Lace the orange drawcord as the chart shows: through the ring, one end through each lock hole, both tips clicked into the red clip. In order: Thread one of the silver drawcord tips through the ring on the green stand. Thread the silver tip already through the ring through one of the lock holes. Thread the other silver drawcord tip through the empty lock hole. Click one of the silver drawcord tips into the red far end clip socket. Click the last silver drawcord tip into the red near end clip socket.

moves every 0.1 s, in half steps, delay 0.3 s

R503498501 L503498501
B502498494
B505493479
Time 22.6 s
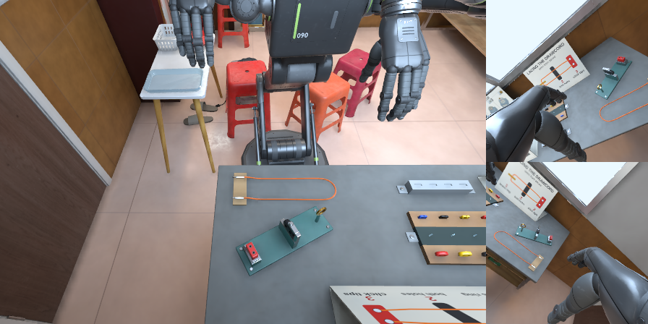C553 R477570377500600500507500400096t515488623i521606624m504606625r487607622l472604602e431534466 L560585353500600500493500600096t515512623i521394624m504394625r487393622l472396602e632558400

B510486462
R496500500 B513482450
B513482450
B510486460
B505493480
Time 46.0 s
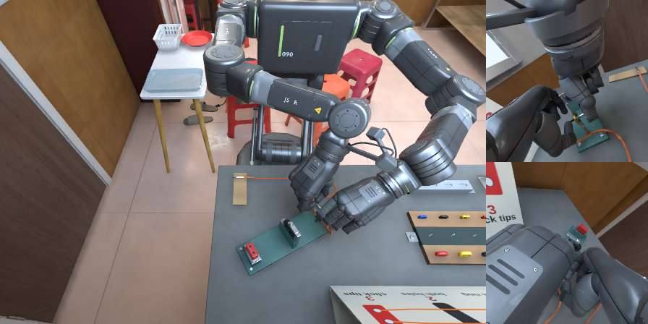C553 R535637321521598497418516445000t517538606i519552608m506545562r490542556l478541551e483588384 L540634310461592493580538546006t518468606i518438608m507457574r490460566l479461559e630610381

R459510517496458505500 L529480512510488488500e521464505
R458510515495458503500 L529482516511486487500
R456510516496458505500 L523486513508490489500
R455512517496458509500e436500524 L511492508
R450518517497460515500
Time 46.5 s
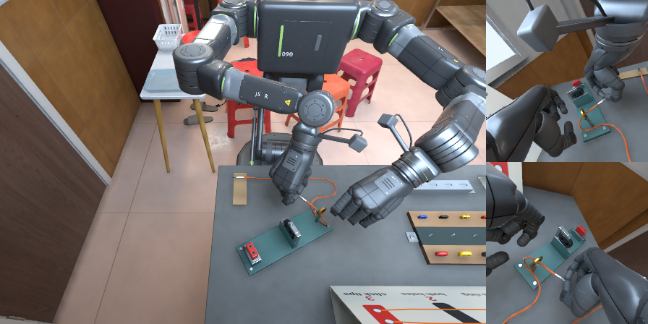C553 R525639327518598499436511424000t517538606i519552608m506545562r490543556l478542550e466589386 L547628311467594495579530553006t518468606i518438608m507457574r490460566l479461559e633604382

R446524517497464520500
R449530515497472520500
R459532512498478517500
R475532509499488512500
R489530506
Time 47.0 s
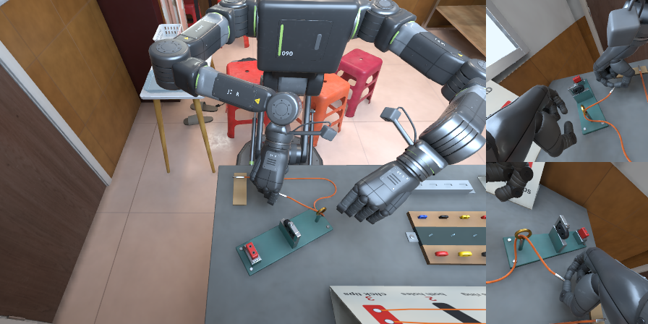C553 R513644330507600501463503407000t517538606i519552608m506545562r490543556l478542550e450589392 L550627312471596496578526556006t518468606i518438608m507457574r490460566l479461559e635601383

R497520504
hold
R501500502
hold
hold
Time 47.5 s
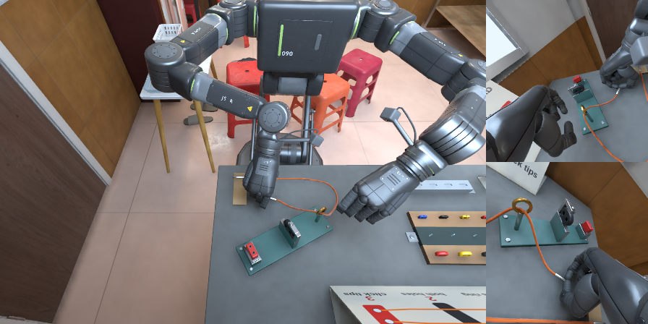C553 R508651331500600500470500405000t517538606i519552608m506545562r490543556l478542550e446592394 L550627312471596496579526556006t518468606i518438608m507457574r490460566l479461559e635601383

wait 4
Rt501504498i501496497
Rt500501500i500499500
Rt500499500i500501500
Rt500498500i500502500
Rt500497500i500503500
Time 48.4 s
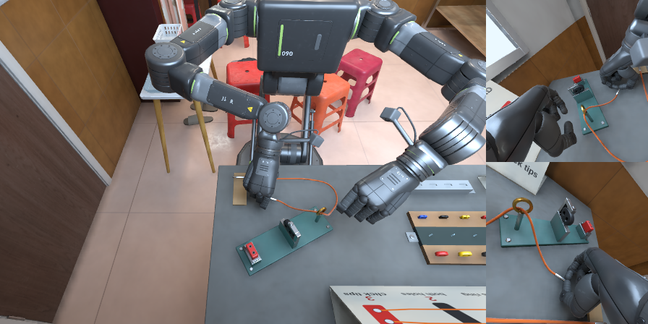C553 R508651331500600500470500405000t517538606i519552608m506545562r490543556l478542550e447593394 L550627312471596496579526556006t518468606i518438608m507457574r490460566l479461559e635601383

Rt500493502i499508500m500499504r500498502l500499501
Rt500495500i499508500m500498507r500498506l501498505
Rt500497500m500498508r500500505l500498504
Rm500500506r500499503l501499506
Rm500501505r500500502l500499504
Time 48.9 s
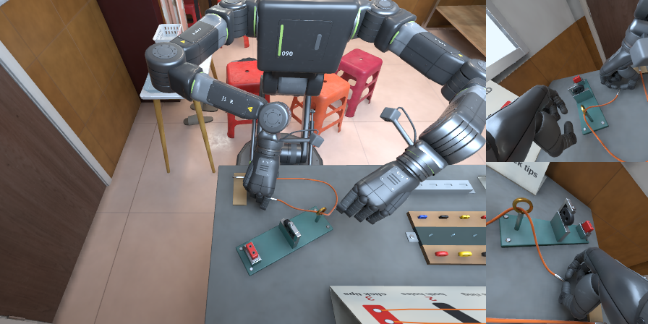C553 R509651331500600500470500405003t517533607i519558608m506544564r490542557l478541551e447593394 L550627312471596496579526556006t518468606i518438608m507457574r490460566l479461559e635601383

R496490500499498498500r500500502l501499504
R482468500496496497500r500500502l500500502e479482511
R466448495493492495500m500500501r500500502l500500502e461474525 L493498508500496500500
R456448480487484489500r500500502 L476500524504484495500
R455456462482476482500r500500502 L460498539507472492500
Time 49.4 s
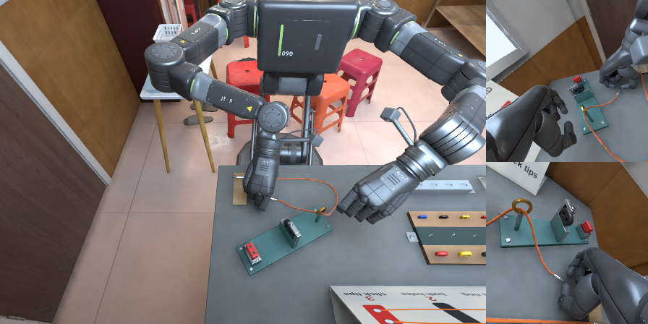C553 R508650331501600500471500404006t517532606i518562608m506544573r490541563l479539558e446592394 L550627312471596496579526556006t518468606i518438608m507457574r490460566l479461559e635601383

R454470454480472479500 L452504546511466490500
R456472451479470477500r500499501 L449508540509466491500
R458472450479470477500 L448514534509466491500
R458472450477470478500 L446520531509464491500
R458470450477470478500 L445524524508464494500
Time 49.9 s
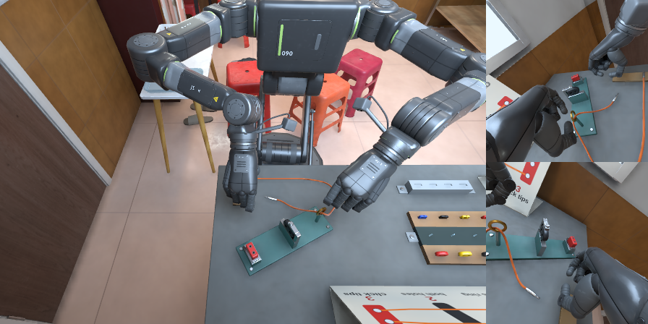C553 R498640323513598489487490401006t517532606i518562608m506543574r490541565l478539560e434591402 L543628319476597497568519571006t518468606i518438608m507457574r490460566l479461559e635596382

R456472451477470478500 L445528520508466494500
R459470452479472477500 L448530516507468496500
R462474454480476479500 L449530515507470496500
R478480471485484485500 L454530515504474495500e437502483
R493492490e501508497 L458532515504480495500e442502488
